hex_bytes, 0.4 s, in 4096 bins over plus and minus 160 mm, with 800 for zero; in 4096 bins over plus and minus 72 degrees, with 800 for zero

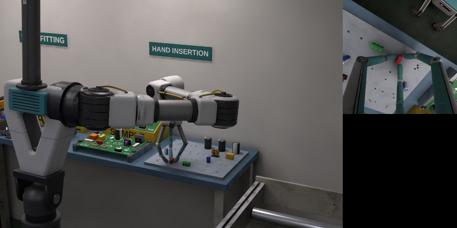R -1 775 1883, 0 100 0, -89 0 46, 25, tips 0 -19 200, 17 10 199, -16 10 199. Base. Camera 1604, 0 30 95, 100 0 0

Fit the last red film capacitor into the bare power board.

800800800800800800EF080081A8027C27D680183F7CE802800800800
